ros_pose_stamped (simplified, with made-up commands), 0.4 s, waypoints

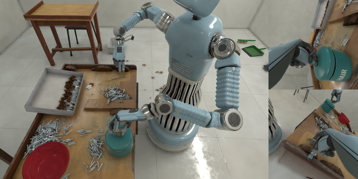R 265 -380 45, -19 -19 -96, 68 68 -27, 45, tips 16 58 127, 25 119 127, 6 119 127, -9 63 71, -20 61 63. L 650 52 123, 47 23 -85, -55 83 -7, 13, tips 16 -74 127, 26 -105 127, 7 -102 127, -9 -62 65, -21 -62 56. Camera 856 366 782, -48 -50 -72, -72 69 0
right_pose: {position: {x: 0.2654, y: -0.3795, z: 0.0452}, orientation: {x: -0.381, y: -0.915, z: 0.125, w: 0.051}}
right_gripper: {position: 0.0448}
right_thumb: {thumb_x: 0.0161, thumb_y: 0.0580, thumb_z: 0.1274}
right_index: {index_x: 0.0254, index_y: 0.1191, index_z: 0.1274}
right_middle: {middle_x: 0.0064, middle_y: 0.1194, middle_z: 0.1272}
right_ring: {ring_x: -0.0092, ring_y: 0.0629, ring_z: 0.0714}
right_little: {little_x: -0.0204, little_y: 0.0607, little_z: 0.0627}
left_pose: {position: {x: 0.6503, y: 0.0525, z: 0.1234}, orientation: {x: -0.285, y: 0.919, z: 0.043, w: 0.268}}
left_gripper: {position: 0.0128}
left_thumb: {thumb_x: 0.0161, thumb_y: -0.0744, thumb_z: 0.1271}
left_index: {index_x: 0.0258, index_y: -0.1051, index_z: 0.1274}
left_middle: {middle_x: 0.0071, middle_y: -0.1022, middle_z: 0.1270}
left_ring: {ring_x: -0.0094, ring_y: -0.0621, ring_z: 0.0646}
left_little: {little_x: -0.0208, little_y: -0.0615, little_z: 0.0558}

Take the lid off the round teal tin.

right_pose: {position: {x: 0.2649, y: -0.3796, z: 0.0420}, orientation: {x: -0.381, y: -0.915, z: 0.120, w: 0.050}}
right_gripper: {position: 0.0419}
right_thumb: {thumb_x: 0.0168, thumb_y: 0.0606, thumb_z: 0.1274}
right_index: {index_x: 0.0253, index_y: 0.1191, index_z: 0.1274}
right_middle: {middle_x: 0.0063, middle_y: 0.1196, middle_z: 0.1272}
right_ring: {ring_x: -0.0094, ring_y: 0.0629, ring_z: 0.0714}
right_little: {little_x: -0.0195, little_y: 0.0609, little_z: 0.0627}
left_pose: {position: {x: 0.6503, y: 0.0525, z: 0.1386}, orientation: {x: -0.285, y: 0.919, z: 0.044, w: 0.268}}
left_gripper: {position: 0.0002}
left_thumb: {thumb_x: 0.0171, thumb_y: -0.0824, thumb_z: 0.1241}
left_index: {index_x: 0.0248, index_y: -0.0996, index_z: 0.1264}
left_middle: {middle_x: 0.0061, middle_y: -0.0982, middle_z: 0.1260}
left_ring: {ring_x: -0.0093, ring_y: -0.0629, ring_z: 0.0590}
left_little: {little_x: -0.0213, little_y: -0.0626, little_z: 0.0509}
